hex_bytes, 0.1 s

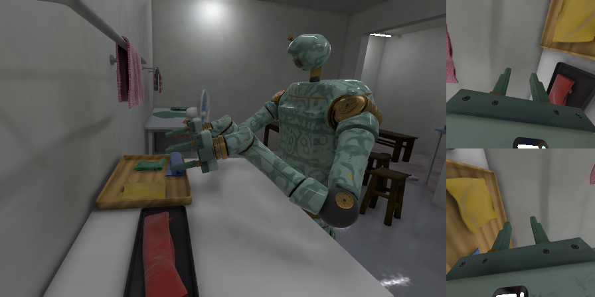R -178 205 822, -93 25 -28, -22 -97 -13, 40. L -131 209 630, -96 25 -14, 26 97 -1, 40. Base. Camera 386, 1 26 97, 100 -6 0

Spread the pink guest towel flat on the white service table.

85584080A7477EC844A2E7CA7B77FF8BA7E97D9A21800800800
